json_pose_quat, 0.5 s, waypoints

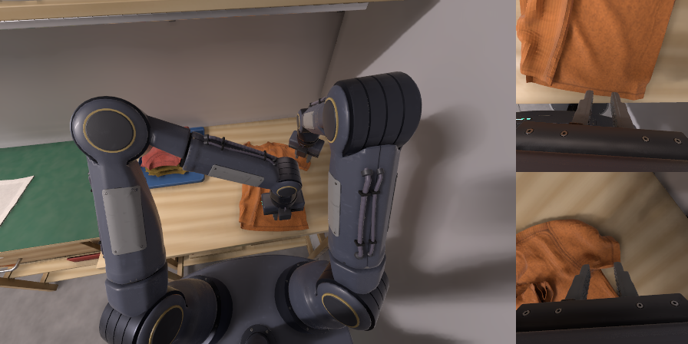R 508 -242 868, 18 -12 -98, -58 -82 0, 35. L 278 -111 873, 1 -7 -100, -2 -100 7, 25. Base. Head -7 54. Camera 45 -9 1451, 58 -7 -81, -12 -99 0
{"right": {"position": [0.508, -0.242, 0.868], "rotation": [0.032, 0.947, -0.301, 0.104], "gripper": 0.035}, "left": {"position": [0.278, -0.111, 0.873], "rotation": [0.033, 0.999, -0.010, 0.004], "gripper": 0.025}, "base": [0.000, 0.000, 0.000], "head": [-0.119, 0.949]}

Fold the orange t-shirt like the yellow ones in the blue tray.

{"right": {"position": [0.511, -0.255, 0.853], "rotation": [0.020, 0.948, -0.310, 0.066], "gripper": 0.031}, "left": {"position": [0.278, -0.175, 0.847], "rotation": [0.005, 1.000, -0.009, -0.013]}}
